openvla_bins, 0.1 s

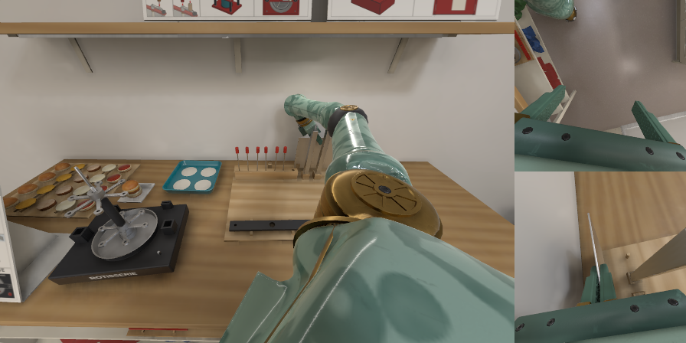R 285 -138 778, 64 60 49, 2 62 -78, 3. L -649 390 -202, 0 79 61, -50 53 -68, 110. Base. Head -59 38. Camera 1429, 0 -79 -61

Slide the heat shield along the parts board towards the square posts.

128 128 128 128 128 128 1 128 128 128 128 128 128 255 128 128 128 128 128
